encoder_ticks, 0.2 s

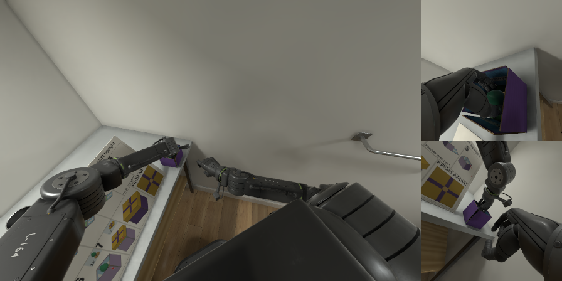R joints -3 49 -40 125 -21 -36 61, 432 -142 97, 47 17 -87, 81 30 50, 11, tips 14 23 90, 14 56 92, 5 36 62, -8 34 56, -18 33 50. L joints 71 0 -106 58 38 -59 85, 613 -35 55, 3 5 -100, -100 -6 -4, 38, tips 13 -14 105, 20 -64 105, 5 -65 105, -8 -34 55, -18 -33 49. Torso joints 778. Base. Head -26 49. Camera 124 -36 666, 59 -29 -75, -44 -90 0
2011,2604,1593,3474,1807,1638,2740,11,14,23,90,14,56,92,5,36,62,-8,34,56,-18,33,50,2855,2052,838,2705,2477,1380,3020,38,13,-14,105,20,-64,105,5,-65,105,-8,-34,55,-18,-33,49,778,0,0,2048,1754,2601

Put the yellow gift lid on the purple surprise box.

2011,2603,1593,3474,1807,1637,2740,11,14,23,90,15,56,91,5,37,62,-8,34,56,-18,33,49,2897,2096,858,2798,2489,1338,3013,38,12,-14,105,20,-64,105,5,-65,105,-8,-34,56,-18,-33,50,778,0,0,2048,1755,2601
